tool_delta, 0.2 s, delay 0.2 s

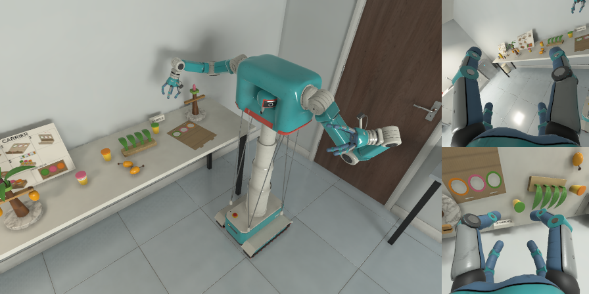R -322 859 1578, -31 94 -12, -95 -30 8, 65, tips 0 -39 123, 40 0 123, 0 39 123, -40 0 123. L 463 642 841, -99 14 8, 5 -21 98, 126, tips 0 73 123, 73 0 123, 0 -73 123, -73 0 123. Base. Camera 1163, 1 64 77, 100 -2 0

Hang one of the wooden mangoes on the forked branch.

R501501501500500500501t500500500i500500500m500500500r500500500 L500499501 B617500508
